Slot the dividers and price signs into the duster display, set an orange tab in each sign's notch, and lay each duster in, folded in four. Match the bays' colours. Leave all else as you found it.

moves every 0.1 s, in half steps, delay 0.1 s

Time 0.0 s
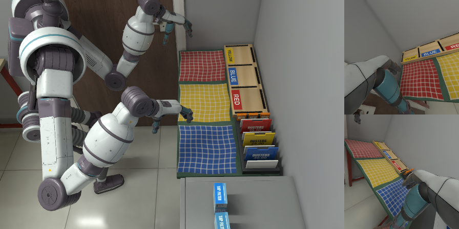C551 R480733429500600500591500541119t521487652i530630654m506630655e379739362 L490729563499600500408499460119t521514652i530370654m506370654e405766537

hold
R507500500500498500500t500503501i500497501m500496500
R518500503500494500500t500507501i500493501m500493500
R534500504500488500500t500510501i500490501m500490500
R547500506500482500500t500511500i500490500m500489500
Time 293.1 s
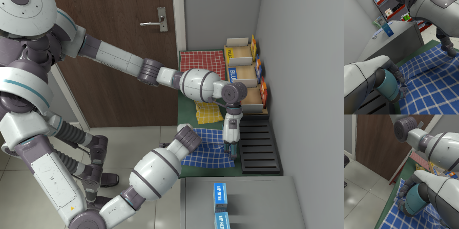C551 R493774429501600501504499600015t523548648i529574651m506593653e414732326 L541774425500600499504501600022t523455650i530428652m506397654e456739513

Rt500506499i500494499m500492500 Li500507499m500507500
Rt500506499i500494499m500493500 Lt500495499i500506499
Ri500493499m500494500 Lt500493499i500507499m500506500
Rt500507498i500492498m500495499 Lt500492498i500508498m500506499
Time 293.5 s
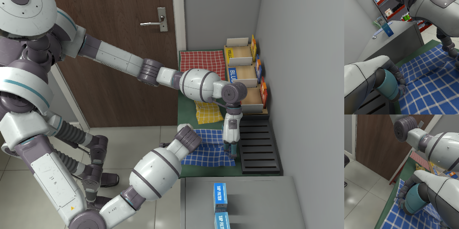C551 R493774428500600500504500600006t523551649i529572652m506584653e414732326 L541774425500600499504501600014t523452649i530432652m506402654e456740513

Rt500506498i500492498 Lt501491497i500509497m500506499
Rt500503499i500494499m500499500 Lt501490497i499510497m500505499
Rt500500501i500496500m500501501 Lt500491498m500503500
Rt499497501i500498500 Lt500493499i499508498m500501501
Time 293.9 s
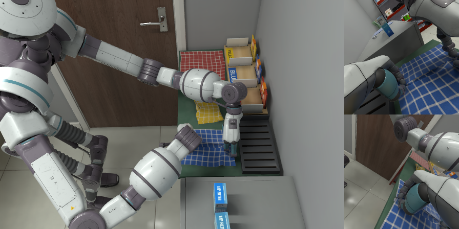C551 R493774429500600500504500600005t523551650i530571653m506580652e414731327 L541774425500600499504501600010t523451650i530433653m506409653e456739513

Rt499499501i500498500m500501501 Lt501492498i500509498m500501501
Rt499497501i500499500 L502506501t500495499i500508498
Rt500496502i500501501m500501501 Lt500498500i500506499m500499500
Lt500500501i500504499
Rt500496502 Lt500501501i500503500
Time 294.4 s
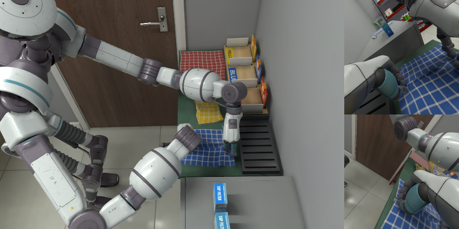C551 R493774429500600501504499600009t522547651i530570653m506582654e414731327 L541774425500600499504501600011t522453651i529434654m506410654e456739513

Lt500501501i500502500m500499501
Lt500502501
Rm500499500 Lt500501500
Rt500502499i500497499m500497499 Lt500494498i500506498m500503499
R501504498t501510497i500492498m500495499 L500506503t501485495i500511496m500506499
Rt502518493i500487495m500493498 L500504503t502480493i499515494m500507498
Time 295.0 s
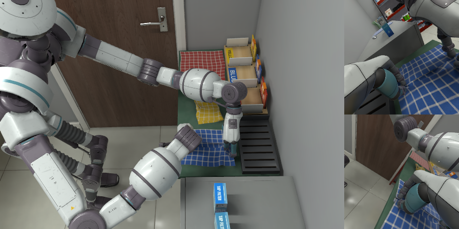C551 R493774429500600500504500600007t522548652i530570654m506581654e414731327 L541774425500600499504501600011t522454652i530435654m506410654e456739513

R498502499 Li499515494
R498502499t502516494i499486495m500496499 Lt503480492i499516493m500503499
L502504501m500502500
Rt502516494 Li500517493
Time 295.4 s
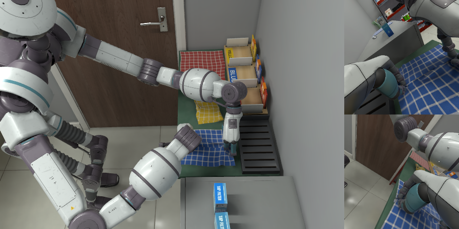C551 R493774429500600500504500600001t521551651i529569654m506574652e414731326 L541773426500600500504500600007t521453652i529434655m506416652e456739513

Rm500498500 L502502501
Ri500485495 Lt503480493
R501500498t503517494 Lm500501500
Lt503480493i499518493
Ri499484494m500498499
Rt503517493 Lt503480492m500501500
Rm500497499 Lt503479492i500519493
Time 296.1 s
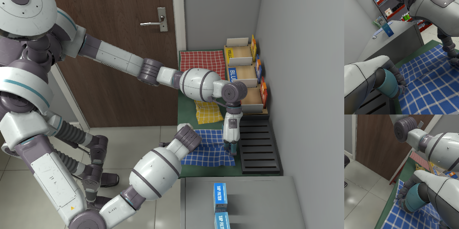C551 R493774428500600500504500600000t520552651i530569655m506573652e414731326 L541773426500600500504500600006t520452652i529434655m506418652e456739514

hold
Lm500501500
Lt504479492i499519492
L500504500i498519492
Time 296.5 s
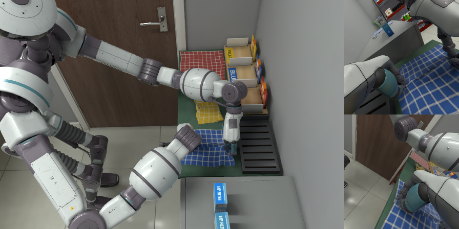C551 R493774428500600500504500600000t520552651i529569655m505572652e414731326 L541773426500600500503500600003t519451652i531435655m506419652e456739513

Lm500501500
Lt505481493
hold
Li501520492
hold
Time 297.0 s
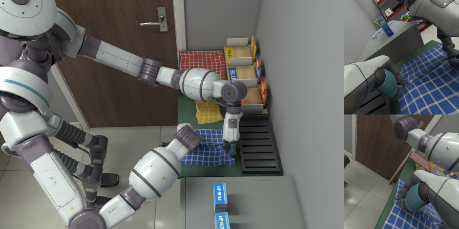C551 R493774428500600500504500600000t520552651i529569655m505573652e414731326 L541773426500600500504500600001t516448651i528435655m506420652e456739514

R502500501 L501502498m500501500
R500498500 L500496500
R500494500 L500492500t506484494
R500488500 L500488500
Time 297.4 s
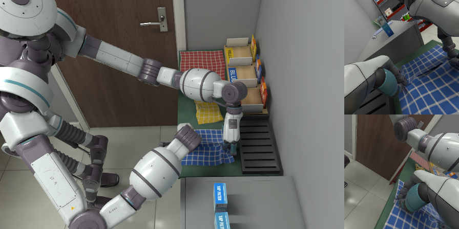C551 R493773428500600500504500600000t520552651i529569655m505573652e415731326 L541773426500600500504500600000t517444650i535439654m506421652e456739513

R500486500 L500486500t506485494
R500486500 L500486500m500501499
R500486500 L500486500
R500484500 L501486498
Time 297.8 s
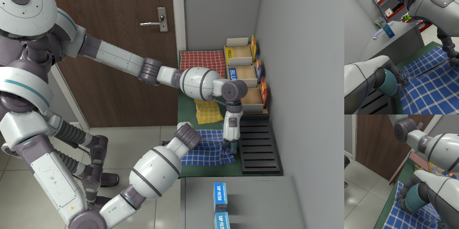C551 R493771428500600500504500600000t520552651i529569655m505573652e415730326 L541771426500600500503500600000t517443650i535440654m506420652e457739514

R500484500 L503486500
R500486500 L500484500
R500486500 L500484500
R500486500 L500486500
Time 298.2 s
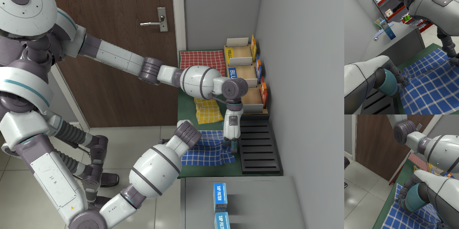C551 R493768428500600500504500600000t520552651i529569655m505573652e416729326 L541767426500600500504500600000t517443650i535440654m506420652e457737514

R500486500 L500488500
R500488500 L500490500
R500492500 L500492500
R499496502
